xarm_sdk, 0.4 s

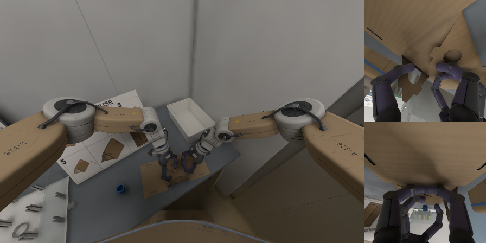R 354 -6 1, -18 54 -82, -94 -33 -1, 0, tips 0 -5 128, 0 5 128. L 317 41 17, -34 -27 -90, 91 -33 -25, 40, tips 0 28 129, 0 -28 131. Base. Camera 98 -1 607, 69 0 -73, -1 -100 0
right.set_servo_cartesian([354.3, -6.3, 1.0, -179.6, 34.5, -70.5])
right.set_gripper_position(0)
right.move_thumb(0.0, -5.2, 127.6)
right.move_index(0.0, 5.3, 128.1)
left.set_servo_cartesian([316.7, 40.6, 16.6, -164.7, 21.2, 75.5])
left.set_gripper_position(268)
left.move_thumb(0.0, 28.1, 129.1)
left.move_index(0.0, -28.2, 130.5)
base.move(0.0, 0.0, 0.0)

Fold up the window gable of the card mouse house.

right.set_servo_cartesian([353.6, -6.8, -5.3, -179.7, 34.4, -70.7])
right.move_thumb(0.0, 6.4, 120.5)
right.move_index(0.0, -13.7, 115.8)
left.set_servo_cartesian([317.0, 41.5, 22.6, -164.1, 21.0, 76.0])
left.set_gripper_position(280)
left.move_thumb(0.0, 29.6, 132.1)
left.move_index(0.0, -28.2, 130.4)
base.move(0.1, 0.2, 0.0)
